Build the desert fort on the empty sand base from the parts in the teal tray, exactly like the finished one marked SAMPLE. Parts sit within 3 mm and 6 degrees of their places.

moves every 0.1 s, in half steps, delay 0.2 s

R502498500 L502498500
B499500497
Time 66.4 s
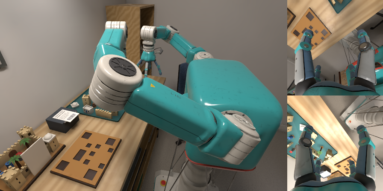C533 R508595455500600501481501402126t500427623i572500623m500572623r428500623e545556515 L477584391500600500518500598126t500573623i573500623m500427623r427500623e487542321

B498500491
B496500481
B493500470
B491499461
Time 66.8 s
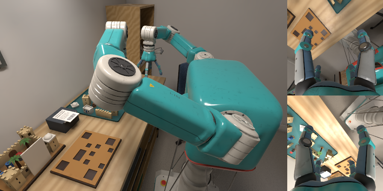C533 R510595456500600501480501402126t500427623i572500623m500572623r428500623e546556516 L478584393500600500519500598126t500573623i573500623m500427623r427500623e487542322

R504496501 L504496501 B489498452
B487497444
B486496434
B484494425
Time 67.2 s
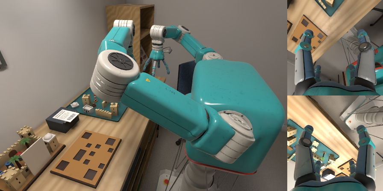C533 R523595461500600501469501405126t500427623i572500623m500572623r428500623e563556516 L484584402500600500530500595126t500573623i573500623m500427623r427500623e485542329

R502498500 L500498500 B483493416
B482491406
L502498502 B481490399
B481488394
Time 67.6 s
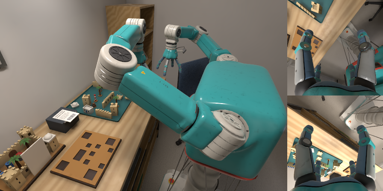C533 R543595467500600501454501411126t500427623i572500623m500572623r428500623e591556514 L495584414500600500546500589126t500573623i573500623m500427623r427500623e484542342

R502496500 L502496500 B481486391
R502498500500502500500 B482484391
R502498500 L502498500 B484481392
L500498500500502500500 B485479395
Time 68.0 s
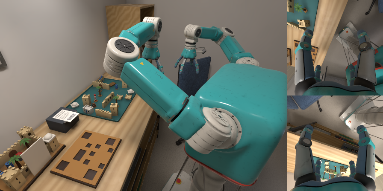C533 R571595469501600501435501424126t500427623i572500623m500572623r428500623e628556504 L512584429500600500565500576126t500573623i573500623m500427623r427500623e485542361

B486478398
B488475403
B489473409
B490472415
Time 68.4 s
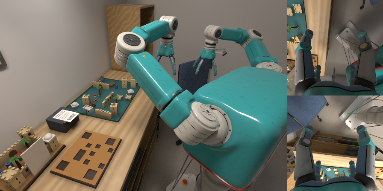C533 R597595465501600500419501441126t500427623i572500623m500572623r428500623e661556487 L530584439500600499580500560126t500573623i573500623m500427623r427500623e489542379

B491470423
B493468435
R498498500 B494466447
R498498500500498500500 L500498500500498500500 B496465462
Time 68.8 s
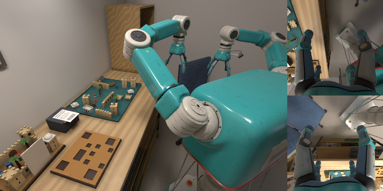C533 R615595460501600500411501455126t500427623i572500623m500572623r428500623e683556470 L545584446500600500589500546126t500573623i573500623m500427623r427500623e495542394

L498498496 B498463475
R500496500
hold
R498498498
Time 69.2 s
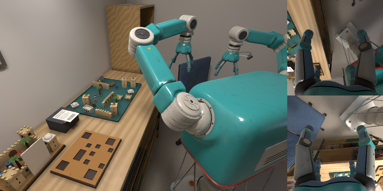C533 R624595458501600500407501463126t500427623i572500623m500572623r428500623e693556459 L553584450500600500593501538126t500573623i573500623m500427623r427500623e499542404

L499496496
hold
hold
hold
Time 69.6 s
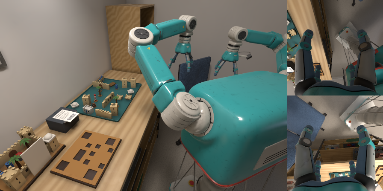C533 R623595458501600500407501463126t500427623i572500623m500572623r428500623e693556460 L552584450500600499592500538126t500573623i573500623m500427623r427500623e498542404

hold
hold
B500500500
B502500497
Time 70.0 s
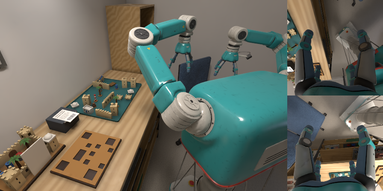C533 R623595458501600500407501462126t500427623i572500623m500572623r428500623e693556460 L552584449500600500592500538126t500573623i573500623m500427623r427500623e498542403

B508500486
B516500474
R502498502 B524498470
B532498461
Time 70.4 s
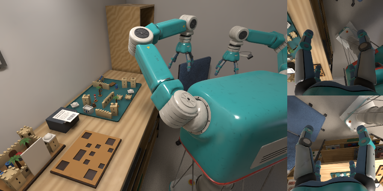C533 R625595459501600501406501466126t500427623i572500623m500572623r428500623e695556459 L554584453500600500594500535126t500573623i573500623m500427623r427500623e498542408

L502498502 B539497454
B544495450
R502500500 B548493446
B551492444
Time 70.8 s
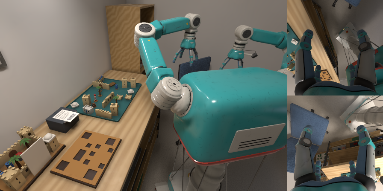C533 R636595467501600500402501482126t500427623i572500623m500572623r428500623e704556456 L566584474500600500598500519126t500573623i573500623m500427623r427500623e502542435

R502498500 B552490443
B551488445
B548486449
B544484455
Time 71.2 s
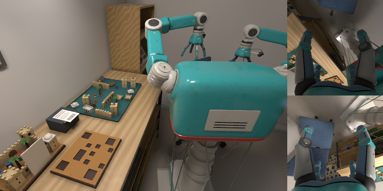C533 R653595478501600500400501505126t500427623i572500623m500572623r428500623e716556451 L585584500500600500600500496126t500573623i573500623m500427623r427500623e515542475

B539483463
B532481473
B525479483
B517478495
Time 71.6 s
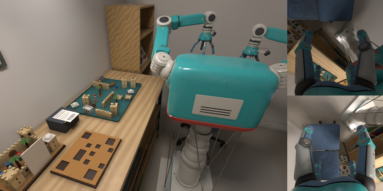C533 R668595484501600500403501524126t500427623i572500623m500572623r428500623e725556445 L606584519499600500597500477126t500573623i573500623m500427623r427500623e533542509

R498496496 L497496494 B508477507
hold
hold
L498496498
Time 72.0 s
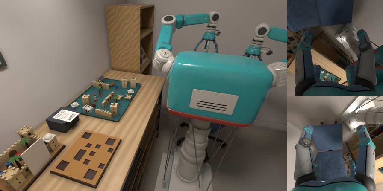C533 R672595488501600500404501528126t500427623i572500623m500572623r428500623e728556444 L612584525499600500596501473126t500573623i573500623m500427623r427500623e541542522

hold
hold
hold
hold
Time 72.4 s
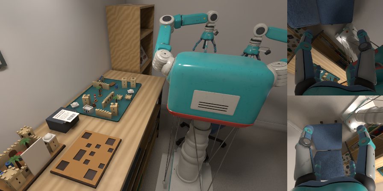C533 R671595488501600500403501526126t500427623i572500623m500572623r428500623e728556447 L609584524500600500597500475126t500573623i573500623m500427623r427500623e538542520

hold
hold
hold
L500496498 B500500500
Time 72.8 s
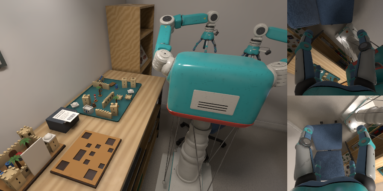C533 R671595488501600500404501527126t500427623i572500623m500572623r428500623e728556447 L610584524500600500597500474126t500573623i573500623m500427623r427500623e539542520

L501490494498500496500
L504478483493502493500
L505462473488504487500
L505446463484506482500
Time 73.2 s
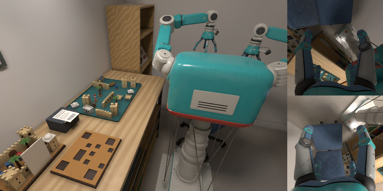C533 R671595488501600500404501527126t500427623i572500623m500572623r428500623e728556447 L610583524501600498597498474126t500573623i573500623m500427623r427500623e539542521

L502430455479508477500e478500503
L497414446476512471500e474504505
L488398439474514467500e470502504
L477382432471518463500e466498502
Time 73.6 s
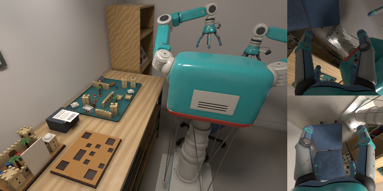C533 R671595488501600500404501527126t500427623i572500623m500572623r428500623e728556447 L612570515516598485593480470126t500573623i573500623m500427623r427500623e536541520

L462370428469522462500e464498501
L444362425469524460500e460500501
L425358423470528457500e458504501
L405356422472530455500e456502500
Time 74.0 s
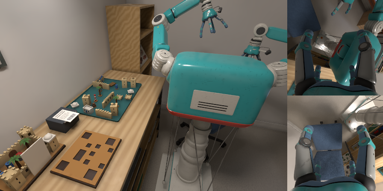C533 R671595488501600500404501527126t500427623i572500623m500572623r428500623e728556446 L607545500538584462579449466126t500573623i573500623m500427623r427500623e529541521

L385362422476534457500e451502496
L365372423480536458500e453502496
L351388424482538458500e455504496
L343406428487538461500e457508495
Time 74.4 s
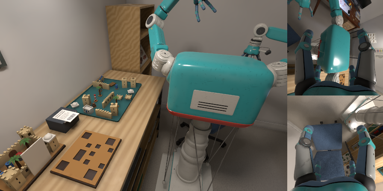C533 R671595488501600500404501527126t500427623i572500623m500572623r428500623e728556446 L586514483550560438549421463126t500573623i573500623m500427623r427500623e519541520

L338426432491536465500e459506493
L340444434496536466500
L347462441498534470500
L360478450501530474500
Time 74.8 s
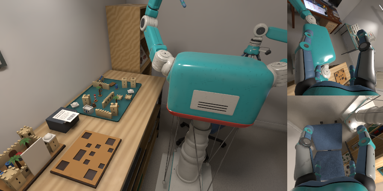C533 R671595488501600500404501527126t500427623i572500623m500572623r428500623e728556446 L552495467546541421514409461126t500573623i573500623m500427623r427500623e509541519

L375490456503526477500
L394498461504522483500
L416502471504518487500
L439504478503514490500
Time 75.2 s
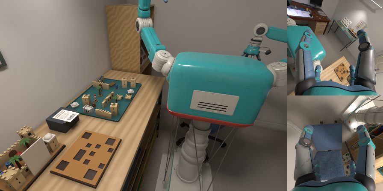C533 R671595488501600500404501527126t500427623i572500623m500572623r428500623e728556446 L523491456536534413488410459126t500573623i573500623m500427623r427500623e502543517

L462502487503510494500
L483500492
hold
hold
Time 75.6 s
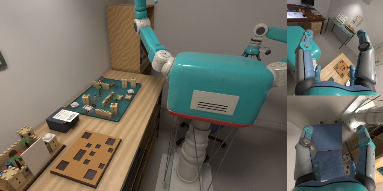C533 R671595488501600500404501527126t500427623i572500623m500572623r428500623e728556446 L511492452531534411478412458126t500573623i573500623m500427623r427500623e499543516

hold
hold
hold
L500496498
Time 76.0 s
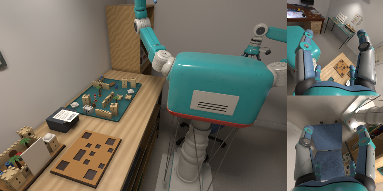C533 R671595488501600500404501527126t500427623i572500623m500572623r428500623e728556447 L511492452530535411478412458126t500573623i573500623m500427623r427500623e499543516

L499496496
L499496496
hold
hold
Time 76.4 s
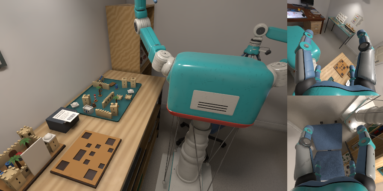C533 R671595488501600500404501527126t500427623i572500623m500572623r428500623e728556447 L511492452530535411478412458126t500573623i573500623m500427623r427500623e499543516

hold
L498498496
L485500494500504498500
L464504487501508494500
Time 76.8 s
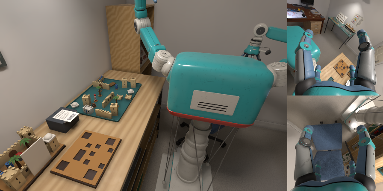C533 R671595488501600500404501527126t500427623i572500623m500572623r428500623e728556447 L511491452530535411478412458126t500573623i573500623m500427623r427500623e499543516

L441510479505512489500
L420518472508516487500
L399528467510520485500e473506491
L382540463514524482500e466508488
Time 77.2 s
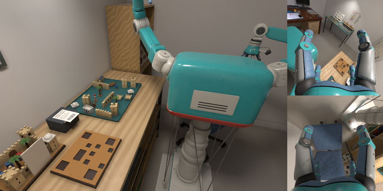C533 R671595488501600500404501527126t500427623i572500623m500572623r428500623e728556447 L502493449526535410471414458126t500573623i573500623m500427623r427500623e498543515

L368558459518526480500e466508486
L357576456521530479500e464510485
L353594458526532481500e461512483
L352614463532532480500e463512483
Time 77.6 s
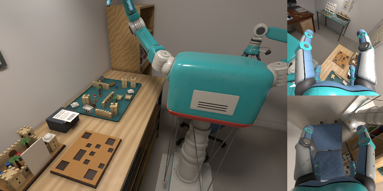C533 R671595488501600500404501527126t500427623i572500623m500572623r428500623e728556446 L475504440516542411452424456126t500573623i573500623m500427623r427500623e491544513

L357632468536532481500e463512481
L366648475540530483500e463514479
L379660485544528484500e463514477
L393666496549526486500e465514476
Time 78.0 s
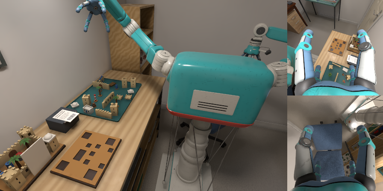C533 R671595488501600500404501527126t500427623i572500623m500572623r428500623e728556446 L444530433504561421432444454126t500573623i573500623m500427623r427500623e483547509

L410666508549522490500e465516476
L426662518549518492500e469512476
L441652526550516494500e473512477
L454638534548512496500e473512477
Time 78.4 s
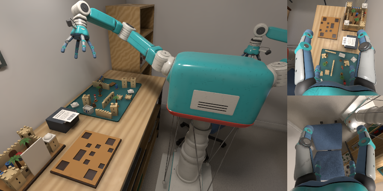C533 R671595488501600500404501527126t500427623i572500623m500572623r428500623e728556446 L422566433499584446419468451126t500573623i573500623m500427623r427500623e475551503

L466622537544508496500e477512481
L475604538540504497500e479510480
L481586537536502499500e482510482
L486568534530500500500e486510488
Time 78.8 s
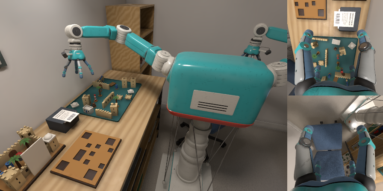C533 R671595488501600500404501527126t500427623i572500623m500572623r428500623e728556446 L413596440500597477414488450126t500573623i573500623m500427623r427500623e469553499

L491552527524500499500e491504489
L494534519516500500500e493504493
L497518510510500501500
hold
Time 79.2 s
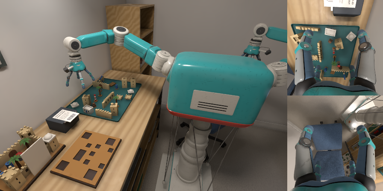C533 R671595488501600500404501527126t500427623i572500623m500572623r428500623e728556447 L410610448500600497414499449126t500573623i573500623m500427623r427500623e466555495

hold
hold
L499494504500488500500t500492500i491500500m500509500r509500500
L499494508500474500500t500488500i488500500m500512500r512500500
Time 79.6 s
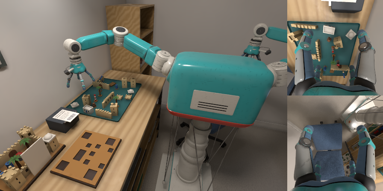C533 R671595488501600500404501527126t500427623i572500623m500572623r428500623e728556447 L410612449500600500414500449126t500573623i573500623m500427623r427500623e465555495

L498498512498454500500t500489500i489500500m500511500r511500500
L496506517498436498500t500491499i490500499m500510499r510500499
L495516523500426500500t500494500i489500500m500511500r511500500
L495526523500422500500t500495500i489500500m500511500r511500500
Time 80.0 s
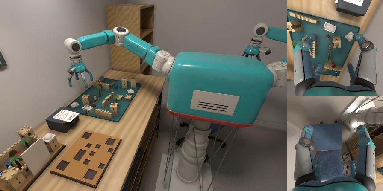C533 R671595488501600500404501527126t500427623i572500623m500572623r428500623e728556447 L409612451500600500430499429108t500561623i561500623m500439623r439500623e466556496

L495542521498424500500t500495500i488500500m500512500r512500500
L495558521498430500500t500494500i488500500m500512500r512500500
L498570516500446500500t500492500i488500500m500512500r512500500
L499574510500462500500t500491500i489500500m500511500r511500500
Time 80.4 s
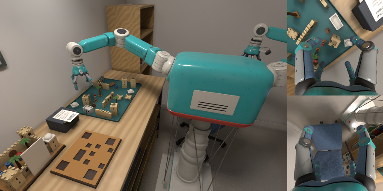C533 R671595488501600500404501527126t500427623i572500623m500572623r428500623e728556447 L408619456499600499478499402089t500554623i548500623m500452623r452500623e467559498

L499560504500478500500t500491500i495500500m500505500r505500500
L498542502t500492500i496500500m500504500r504500500
L500520500t500496500
Lt500493499i486500497m500514497r514500497
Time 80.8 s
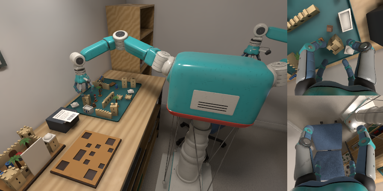C533 R671595488501600500404501527126t500427623i572500623m500572623r428500623e728556447 L408634458500600499503499400068t500544623i538500623m500462623r462500623e466562499

L500498498t500497500i499500500m500501500r501500500
Lt500495500i501500500m500499500r499500500
L500502498
L500514498
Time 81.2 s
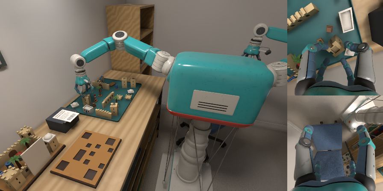C533 R671595488501600500404501527126t500427623i572500623m500572623r428500623e728556447 L408635458500600499502499400055t500538623i531500622m500469622r469500622e466562498

L498528498498498500500
L498534498
L500530498t500496500i496500500m500504500r504500500
L500520500t500495500i495500500m500505500r505500500
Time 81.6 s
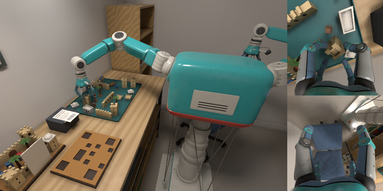C533 R671595488501600500404501527126t500427623i572500623m500572623r428500623e728556447 L408640458499600498503498400057t500535623i535500623m500465623r465500623e465563498

L500512500t500495500
Lt500495500i495500500m500505500r505500500
Lt500495500i495500500m500505500r505500500
Lt500495500
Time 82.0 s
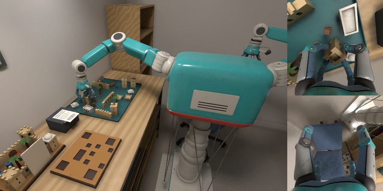C533 R671595488501600500404501527126t500427623i572500623m500572623r428500623e728556447 L408644457499600498503498400048t500530623i531500623m500469623r469500623e464564497

Lt500495500i495500500m500505500r505500500
L500500500t500495500i495500500m500505500r505500500
Lt500495500i495500500r505500500
Lt500501500i495500500m500505500r499500500
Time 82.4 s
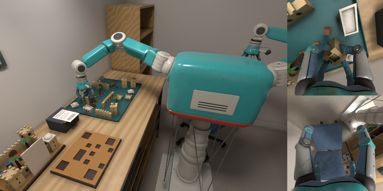C533 R671595488501600500404501527126t500427623i572500623m500572623r428500623e728556447 L408644457499600498503498400037t500524623i526500623m500474623r474500623e464564497

Lt500501500i501500500m500505500r499500500
Li501500500m500505500
Lm500506500
L500498498m500506500r501500500
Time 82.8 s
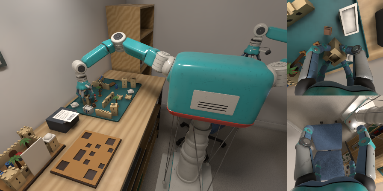C533 R671595488501600500404501527126t500427623i572500623m500572623r428500623e728556447 L408644458499600498503498400032t500525624i524500623m500479623r474500623e464564497

Lt500497499i496500499m500504499r504500499
L500486498t500492497i489500496m500509495r510500496
L500466498500502500500t500487495i484500493m500514492r516500493
L504442485500512500500t500486494i485500493m500516491r516500493
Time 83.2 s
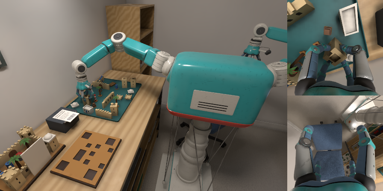C533 R671595488501600500404501527126t500427623i572500623m500572623r428500623e728556447 L408644457499600498503498400030t500525624i523500623m500481624r475500623e464564497

L511424462500528500500t500490496i495500498m500511495r510500496e504486501
L516426439502544500500e496482488
L520440423500558500500r511500496e489482477
L523456414500564500500e484486470
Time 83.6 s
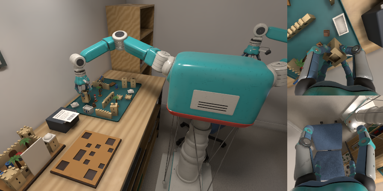C533 R671595488501600500404501527126t500427623i572500623m500572623r428500623e728556447 L409631452499600498489497401028t500524623i518500621m500482623r476500622e465562498

L525468412500566500500t500490496i494500498m499512494r512501496
L527478412500568500500t500488495i492501497m499514493r514501495
L527484412500568500500t500487494i490501496m499516492r515501494
L525490410500568498500i491501496m499515492r515501494
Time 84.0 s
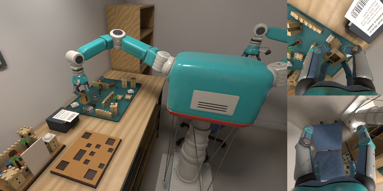C533 R671595488501600500404501526126t500427623i572500623m500572623r428500623e728556447 L415623435498600498445498416028t500524623i519500622m500482623r476500622e462559491

L525496410498570500500i491501496m499515492r515501494
L525502410498570500500t500488495i491501496m499516492r515501494
L527508412498568500500i491501496m499515492r515501494
L525516412498568500500i491501496m499515492r515501494
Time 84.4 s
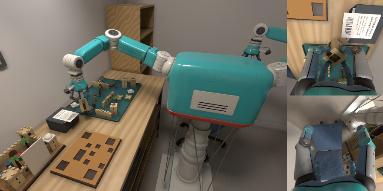C533 R671595488501600500404501526126t500427623i572500623m500572623r428500623e728556447 L421622416498600498411498453028t500523623i518500621m500482623r477500623e457557480

L525524412500568500500i491501496m499515492r515501494
L524534418500564500500i491501497m498515493r515501494
L521546429498556500500i491501497m498515493r515501494
L515550448498542500500i491501497m498515493r515501494
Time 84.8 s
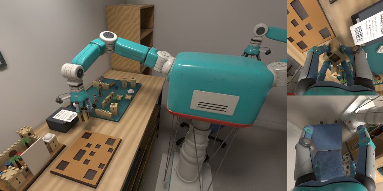C533 R671595488501600500404501526126t500427623i572500623m500572623r428500623e728556447 L427626397499600499400499501028t500523623i518500621m500482622r477500623e453557466

L508546471500524500500i491501496m498516492r515502494
L502530488500510502500i491501496m498516492r515502494
L502512498i491502496m498516492r515502494
Li491502496m498516492r515502494
